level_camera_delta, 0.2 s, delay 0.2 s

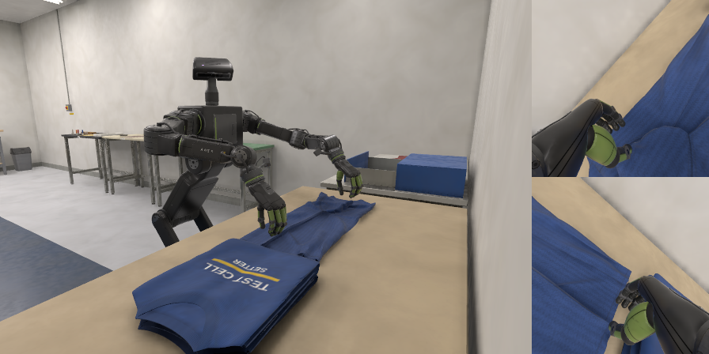R 11 332 851, -10 99 7, 84 13 -53, 32, tips 15 23 124, 21 71 125, 4 70 125, -13 71 122, -27 73 109. L 328 321 1195, 1 100 -1, -64 1 77, 32, tips 15 -23 124, 21 -70 126, 4 -71 125, -13 -71 122, -27 -72 109. Base. Camera 1202, 0 21 98, 100 0 0

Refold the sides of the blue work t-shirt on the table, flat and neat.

R528481496492500488501t500499500i500501500m500500500r500499500l499499500 L472466489494492494501t500500500i500499500m500500500r500500500l500500500 B500500500
